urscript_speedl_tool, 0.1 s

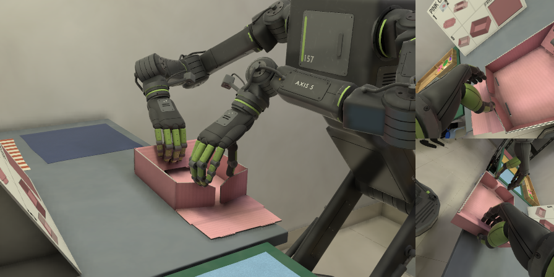R -74 396 1103, 0 100 -1, 47 -1 -88, 31, tips 15 26 124, 21 71 125, 4 73 125, -13 71 122, -27 69 110. L 25 365 901, -1 100 0, 83 1 56, 63, tips 15 -8 124, 21 -85 125, 4 -87 125, -12 -89 121, -27 -91 109. Base. Camera 438, 1 31 95, 100 -3 0

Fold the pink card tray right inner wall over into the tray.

speedl(in_tool([0.000, 0.000, 0.000, 0.00, 0.00, 0.00]), a=5) # right
rq_move(213) # right
set_thumb([0.000, 0.000, 0.000]) # right
set_index([0.000, 0.000, 0.000]) # right
set_middle([0.000, 0.000, 0.000]) # right
set_ring([0.000, 0.000, 0.000]) # right
set_little([0.000, 0.000, 0.000]) # right
speedl(in_tool([0.000, 0.000, 0.000, 0.00, 0.00, 0.00]), a=5) # left
rq_move(82) # left
set_thumb([0.000, 0.000, 0.000]) # left
set_index([0.000, 0.000, 0.000]) # left
set_middle([0.000, 0.000, 0.000]) # left
set_ring([0.000, 0.000, 0.000]) # left
set_little([0.000, 0.000, 0.000]) # left
set_base([0.000, 0.000, 0.00])
